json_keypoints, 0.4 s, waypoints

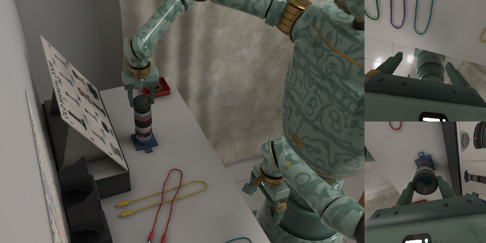R 536 -339 988, 0 0 -100, 99 -15 0, 58. L 343 136 918, 0 0 -100, 0 -100 0, 110. Base. Camera 849 671 1874, -31 -67 -68, -92 40 2
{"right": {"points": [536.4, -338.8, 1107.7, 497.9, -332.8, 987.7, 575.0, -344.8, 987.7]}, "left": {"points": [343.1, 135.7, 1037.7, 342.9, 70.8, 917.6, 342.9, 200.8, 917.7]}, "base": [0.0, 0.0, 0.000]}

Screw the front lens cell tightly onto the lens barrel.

{"right": {"points": [536.5, -338.1, 1109.1, 490.0, -339.0, 989.1, 583.0, -337.0, 989.2]}, "left": {"points": [342.7, 135.9, 1037.7, 342.6, 71.0, 917.7, 342.6, 201.0, 917.7]}, "base": [0.1, -0.1, 0.000]}
